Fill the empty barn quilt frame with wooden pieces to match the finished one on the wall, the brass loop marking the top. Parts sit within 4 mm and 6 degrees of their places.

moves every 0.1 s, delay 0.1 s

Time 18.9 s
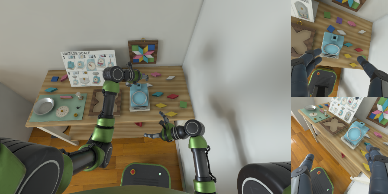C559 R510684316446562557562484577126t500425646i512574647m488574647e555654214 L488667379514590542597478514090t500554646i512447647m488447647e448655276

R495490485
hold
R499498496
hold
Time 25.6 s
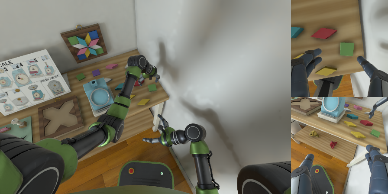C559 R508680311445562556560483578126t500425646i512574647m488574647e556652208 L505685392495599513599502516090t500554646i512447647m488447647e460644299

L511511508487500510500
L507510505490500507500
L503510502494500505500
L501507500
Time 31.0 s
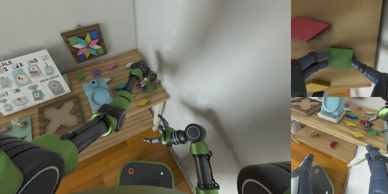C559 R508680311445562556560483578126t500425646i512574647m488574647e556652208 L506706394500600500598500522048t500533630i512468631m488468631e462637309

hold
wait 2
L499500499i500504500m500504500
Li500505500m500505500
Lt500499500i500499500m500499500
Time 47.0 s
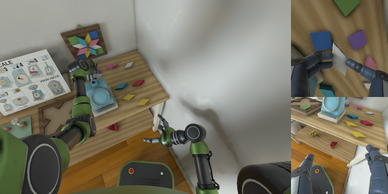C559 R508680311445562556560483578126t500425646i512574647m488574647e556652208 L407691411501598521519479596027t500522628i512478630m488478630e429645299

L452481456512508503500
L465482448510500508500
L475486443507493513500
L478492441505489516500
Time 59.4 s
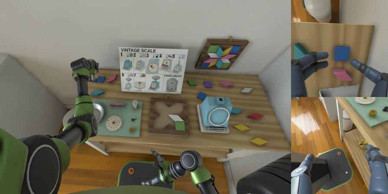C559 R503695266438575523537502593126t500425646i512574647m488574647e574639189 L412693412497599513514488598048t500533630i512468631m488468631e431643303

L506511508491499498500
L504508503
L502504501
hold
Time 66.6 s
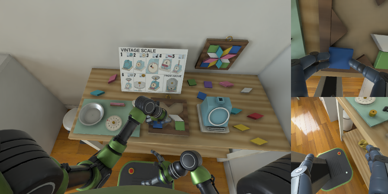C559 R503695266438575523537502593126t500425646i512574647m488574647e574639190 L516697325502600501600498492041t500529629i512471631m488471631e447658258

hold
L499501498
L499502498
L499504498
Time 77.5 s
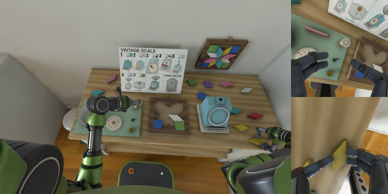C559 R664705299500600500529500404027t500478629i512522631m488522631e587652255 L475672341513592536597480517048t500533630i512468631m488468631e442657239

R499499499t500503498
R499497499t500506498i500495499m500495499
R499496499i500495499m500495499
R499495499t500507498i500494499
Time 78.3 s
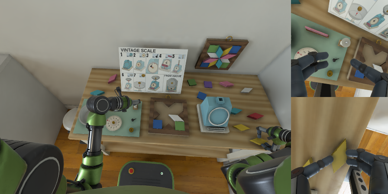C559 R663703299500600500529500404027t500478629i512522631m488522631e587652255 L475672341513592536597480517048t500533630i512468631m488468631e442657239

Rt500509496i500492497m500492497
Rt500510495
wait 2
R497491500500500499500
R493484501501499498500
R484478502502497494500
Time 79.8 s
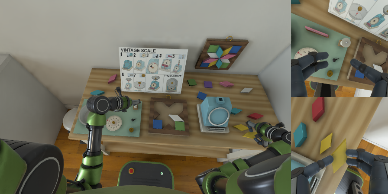C559 R641685304525595517546504411027t500478629i512522631m488522631e560658246 L475672341513592536597480517048t500533630i512468631m488468631e442657239

R432471513503482495500
R432475515501481499500
R431478516499480501500
R431480518496480503500
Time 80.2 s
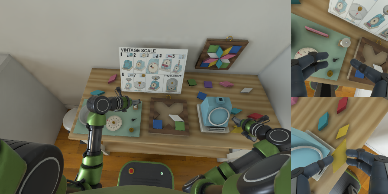C559 R620675309528592526562503422027t500478629i512522631m488522631e547658240 L475672341513592536597480517048t500533630i512468631m488468631e442658239

R430483518494480504500
R430485517493480504500
R429489515492480504500
R428494514494480504500
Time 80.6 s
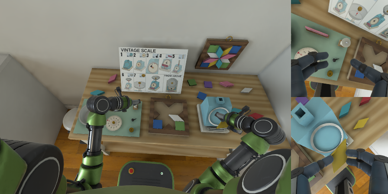C559 R599669315521594526577501437027t500478629i512522631m488522631e546658236 L475672341513592536597480517048t500533630i512468631m488468631e442658239

R427500513496481505500
R428509513499481506500
R430517514501482506500
R432525513502482507500
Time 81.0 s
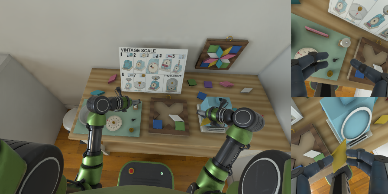C559 R576669319512596525589501454027t500478629i512522631m488522631e547658233 L475672341513592536597480517048t500533630i512468631m488468631e442657239

R434530513501482507500
R435534512497483506500
R436536512492484505500
R439536512487485502500
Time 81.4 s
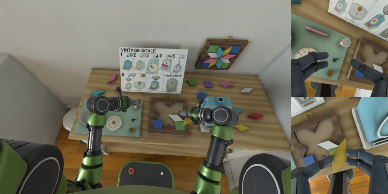C559 R555677324501596526596507472027t500478629i512522631m488522631e549657228 L475672341513592536597480517048t500533630i512468631m488468631e442658239

R443535512484486499500
R451530512483489497500
R459525511485491497500
R471521508488494498500
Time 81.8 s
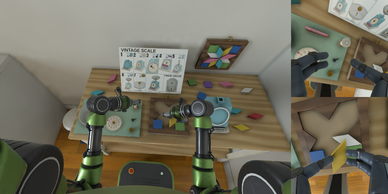C559 R537688327498599512599504486027t500478629i512522631m488522631e553658236 L475672341513592536597480517048t500533630i512468631m488468631e442657239

R482518505492496499500
R491513502
hold
hold
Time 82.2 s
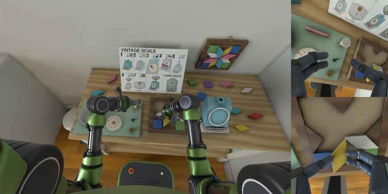C559 R530694329500600500600500491027t500478629i512522631m488522631e554659244 L475672341513592536597480517048t500533630i512468631m488468631e442657238

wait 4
L500499499
R501500499
hold
hold
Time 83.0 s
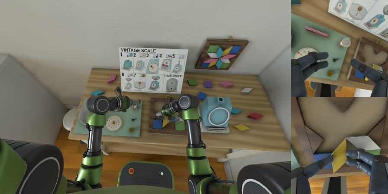C559 R530695330500600500600500491027t500478629i512522631m488522631e554659244 L475672341513592536597480517048t500533630i512468631m488468631e442657239

hold
R500500498
R499501498500500499500
R499503498
R499505499
R499507499
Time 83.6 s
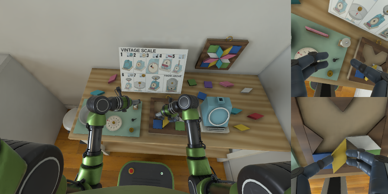C559 R530696329500600500600500491027t500478629i512522631m488522631e554659244 L475672341513592536597480517048t500533630i512468631m488468631e442657239

R500508499
R500508499
R500507499
R500506500
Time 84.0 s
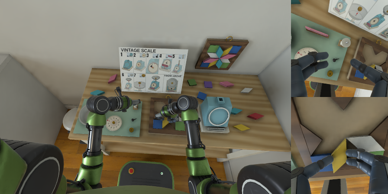C559 R530698329501600500600499491027t500478629i512522631m488522631e554659243 L475672341513592536597480517048t500533630i512468631m488468631e442657239

hold
R500502499
R500501499
hold
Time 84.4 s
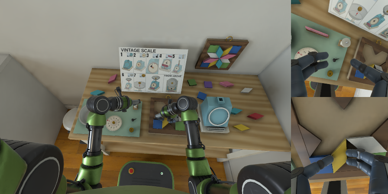C559 R530699330500600500600500491027t500478629i512522631m488522631e554659243 L475672341513592536597480517048t500533630i512468631m488468631e442657239

Ri500491496m500491496
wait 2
R500500499
R500499499t500507497i500493497m500493497
Rt500502499i500498499m500498499
Rt500499500i500501500m500501500
Rt500498500i500502500m500502500
Rt500497500i500503500m500503500
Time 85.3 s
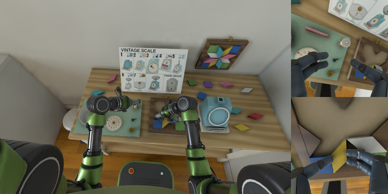C559 R530699329500600500600500491027t500478629i512522631m488522631e554659243 L475672341513592536597480517048t500533630i512468631m488468631e442658239

hold
hold
Rt500499500
hold
Ri500500499m500500499
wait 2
R501492500
R502485503501500500500t500495500i500504500m500504500
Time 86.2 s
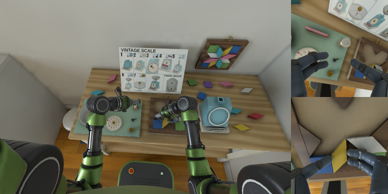C559 R530699329501600500600499491033t500475629i512525631m488525630e554659243 L475672341513592536597480517048t500533630i512468631m488468631e442657239

R506479511505501501500t500492500i500507500m500507500
R510477521510502502500
R516476531515504504500
R522475538518506504500
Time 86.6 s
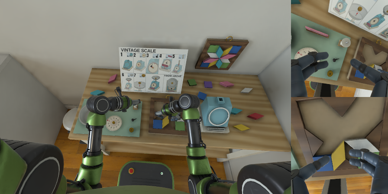C559 R531694332500600504600501490045t500468629i512530631m488530631e554659245 L475672341513592536597480517048t500533630i512468631m488468631e442657239

R527475545520507504500
R531477550521508503500
R536482552520509502500
R540488553518509501500
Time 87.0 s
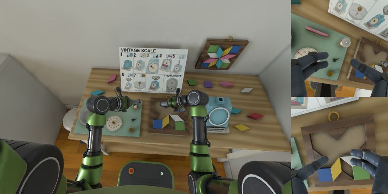C559 R538687346496597524599508485048t500467629i512532631m488532631e554658247 L475672341513592536597480517048t500533630i512468631m488468631e442657239

R544493552514510500500
R548497550510509499500
R550498550504509499500
R551498548499507498500
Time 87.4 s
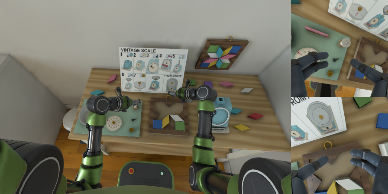C559 R551684363499592540596512476048t500467629i512532631m488532631e555658255 L475672341513592536597480517048t500533630i512468631m488468631e442657239

R554497543493506498500
R558496534487505498500
R563501523483507499500
R565508513482510500500
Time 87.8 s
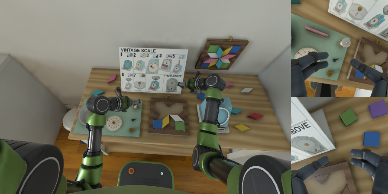C559 R568684377502594535595509469048t500467629i512532631m488532630e561654271 L475672341513592536597480517048t500533630i512468631m488468631e442657238

R561516504481511501500
R555522498482511503500
R545524494483509503500
R535523491486507504500
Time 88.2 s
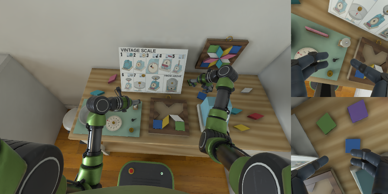C559 R588688379504599515591503458048t500467629i512532631m488532630e570647284 L475672341513592536597480517048t500533630i512468631m488468631e442657238

R523520492489504503500
R514517494493502502500
R506511497
R502506498498501500500
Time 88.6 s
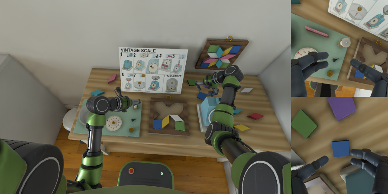C559 R597695377500600501588501453048t500467629i512532631m488532630e575643290 L475672341513592536597480517048t500533630i512468631m488468631e442657238

hold
hold
R500499499
hold
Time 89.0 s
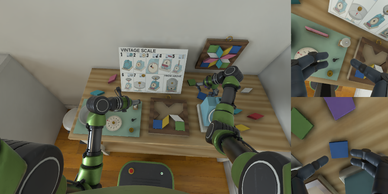C559 R597697377500600500588500452048t500467629i512532631m488532630e576643290 L475672341513592536597480517048t500533630i512468631m488468631e442657238

R500500499
R500505499
R499512498
R499519498
R499523498
R500520498
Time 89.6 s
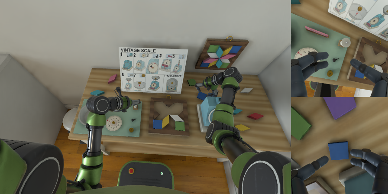C559 R598700376500600500588500452048t500467629i512532631m488532630e576643290 L475672341513592536597480517048t500533630i512468631m488468631e442657238

R500516499
hold
R499504499
hold
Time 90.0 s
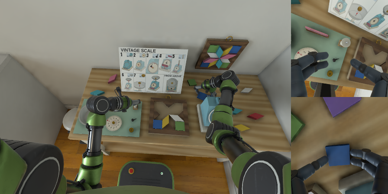C559 R598706376500600499588500452048t500467629i512532631m488532630e576643290 L475672341513592536597480517048t500533630i512468631m488468631e442657238

hold
Ri500495500m500495500
hold
Ri500495500m500495500
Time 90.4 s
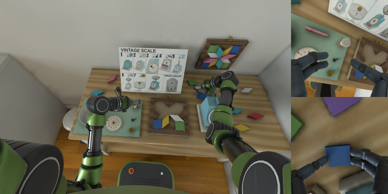C559 R597706376500600500588500452046t500467629i512530631m488530631e576643290 L475672341513592536597480517048t500533630i512468631m488468631e442657238

Rt500502500i500499500m500499500
R500500499t500505499i500499499m500499499
hold
R500499499t500505499i500498499m500498499
R500498499
R500497499t500504499i500497499m500497499
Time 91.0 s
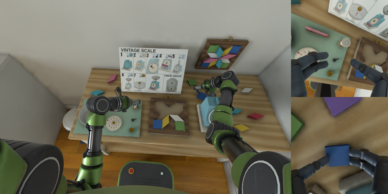C559 R598706376500600500588500452042t500469628i512528630m488528630e576643290 L475672341513592536597480517048t500533630i512468631m488468631e442657238

R500496499t500505499i500496499m500496499
R500494499
R499493499t500506498i500495499m500495499
hold
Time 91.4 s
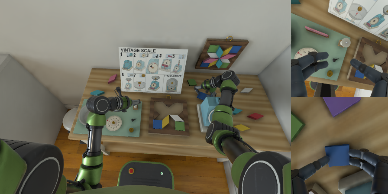C559 R598705376500600500588500452042t500469629i512528630m488528630e576643290 L475672341513592536597480517048t500533630i512468631m488468631e442657238

R499496500t500508497i500494498m500494498
hold
hold
Rt500510497i500493498m500493498
hold
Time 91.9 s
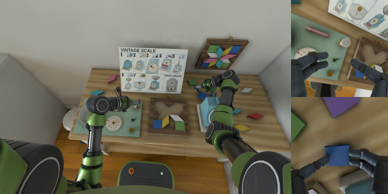C559 R597704376500600500588500452041t500470629i512528631m488528631e576643290 L475672341513592536597480517048t500533630i512468631m488468631e442657238

R499498499t500511496i500492498m500492498
hold
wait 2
R497492500501499500500
R494484502501498499500
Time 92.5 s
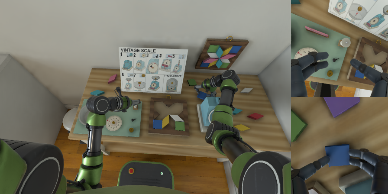C559 R597704376500600500588500452041t500470629i512528631m488528631e576643290 L475672341513592536597480517048t500533630i512468631m488468631e442657238

R487475507501494497500
R479469511502490496500
R472465507506486496500
R467464499511484496500
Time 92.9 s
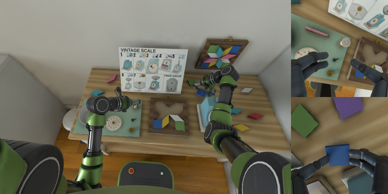C559 R593696379503600501591498458041t500470629i512528631m488528631e574643291 L475672341513592536597480517048t500533630i512468631m488468631e442657238

R461472492514482498500
R455481488514481499500
R446486486513483500500
R440488482510486500500
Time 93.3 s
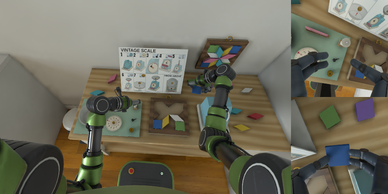C559 R581688378504599516597500476041t500470629i512528631m488528631e569647285 L475672341513592536597480517048t500533630i512468631m488468631e442657238

R442493474506492501500
R449500465501497502500
R457509457493498502500
R463514454486497502500
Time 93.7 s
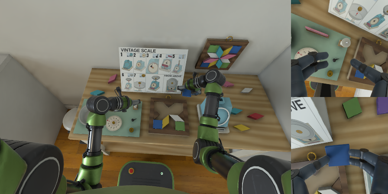C559 R564686370502597523599502485041t500470629i512528631m488528631e562653275 L475672341513592536597480517048t500533630i512468631m488468631e442657238

R470517458483495501500
R478517465484495500500
R486517475487496500500
R492515484492497500500
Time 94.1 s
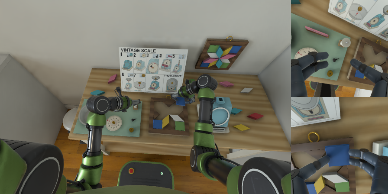C559 R555692357500600507599500489041t500470629i512528631m488528631e558655269 L475672341513592536597480517048t500533630i512468631m488468631e442657238

R496511491495498500500
R498506495
hold
hold
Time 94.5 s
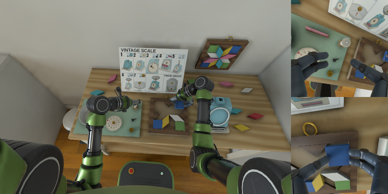C559 R553695354500600501600500491041t500470629i512528631m488528631e557655268 L475672341513592536597480517048t500533630i512468631m488468631e442657238

hold
R501501499
R501502499
R502504499
R501506500
R501507500
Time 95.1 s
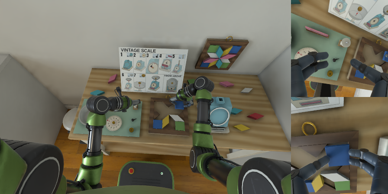C559 R553696354500600500600500491041t500470629i512528631m488528631e558655268 L475672341513592536597480517048t500533630i512468631m488468631e442657238

R500508499
R500507499
R500507499
R500506499
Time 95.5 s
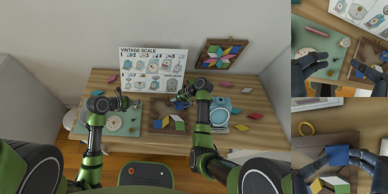C559 R554698354500600500600500491041t500470629i512528631m488528631e558655268 L475672341513592536597480517048t500533630i512468631m488468631e442657238

R500505499
hold
hold
hold
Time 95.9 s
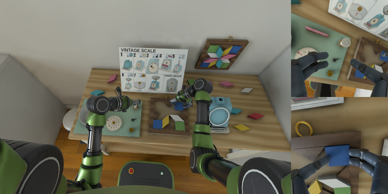C559 R554700354500600500600500491041t500470629i512528631m488528631e558655268 L475672341513592536597480517048t500533630i512468631m488468631e442657238

R500499499
Rt500508497i500493497m500493497
R500498499t500503499i500498499m500498499
Rt500499500i500501500m500501500
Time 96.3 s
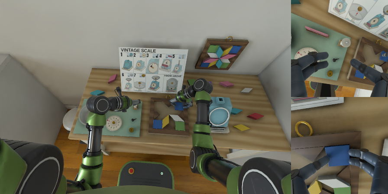C559 R554700354500600500600500491041t500470629i512528631m488528631e558655268 L475672341513592536597480517048t500533630i512468631m488468631e442657238

Rt500498500i500503500m500503500
Rt500497502
Rt500498500i500504500m500504500
Rt500499500m500502500
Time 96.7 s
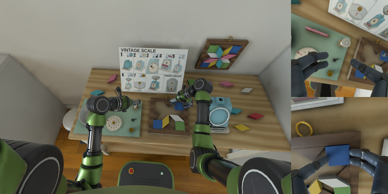C559 R554700354500600500600500491046t500467630i512530631m488530631e557655268 L475672341513592536597480517048t500533630i512468631m488468631e442657238

Ri500501500
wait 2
R501492499501501500500
R503485498503502500500
R510482495508507501500
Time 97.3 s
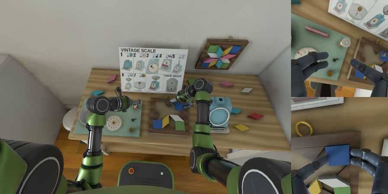C559 R554700354500600501600500491048t500467629i512532631m488532631e557655268 L475672341513592536597480517048t500533630i512468631m488468631e442657238

R517482491514512501500t500504500i500496500m500496500
R522477486521518501500t500505500i500495500m500495500
R523467482524522499500t500505500
R519452481523526497500t500501500i500499500m500499500
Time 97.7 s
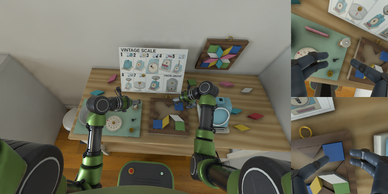C559 R558694352500599513598502481042t500470630i512529631m488529631e557657259 L475672341513592536597480517048t500533630i512468631m488468631e442657238

R517440481520528496500t500503499i500497499m500497499
R519434482514530498500t500502500i500497500m500497500
R527435482509532502500t500504499i500497499m500497499
R539446480506534506500t500501500i500498500m500498500
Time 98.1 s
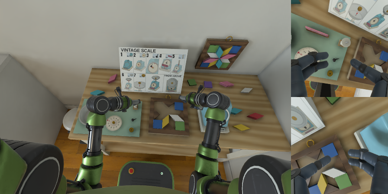C559 R564678348510594533589507455036t500473629i512526631m488526631e554659244 L475672341513592536597480517048t500533630i512468631m488468631e442657239

R551461476505534509500t500503499i500497499m500497499
R560478472506532510500t500500501i500499500m500500501
R566491469506530509500
R568501470506528508500i500501501
